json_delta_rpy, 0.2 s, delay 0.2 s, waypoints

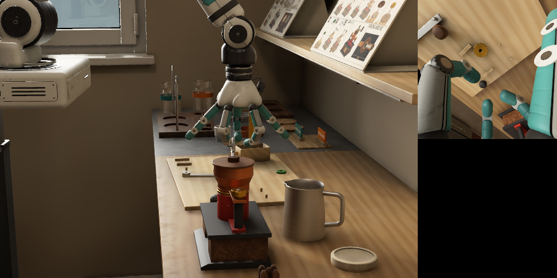R 541 -51 129, 1 0 -100, 4 -100 0, 43, tips 0 -30 133, 110 -36 132, 17 23 132, -17 23 132, -112 -37 129. Base. Camera 471 -1559 488, 0 97 -22, 100 0 -1

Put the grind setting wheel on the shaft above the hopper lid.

{"arm": {"position": {"x": 2.1, "y": 23.7, "z": -27.3}, "rotation": {"roll": 0.0, "pitch": 0.1, "yaw": -0.8}, "thumb": {"thumb_x": 0.0, "thumb_y": 1.0, "thumb_z": -0.1}, "index": {"index_x": 2.8, "index_y": -0.9, "index_z": -3.1}, "middle": {"middle_x": 0.7, "middle_y": 0.1, "middle_z": 0.3}, "ring": {"ring_x": -0.7, "ring_y": 0.2, "ring_z": -0.2}, "little": {"little_x": -0.5, "little_y": -0.2, "little_z": -0.7}}, "base": {"forward": -0.5, "left": -0.5, "turn_left": 0.0}}
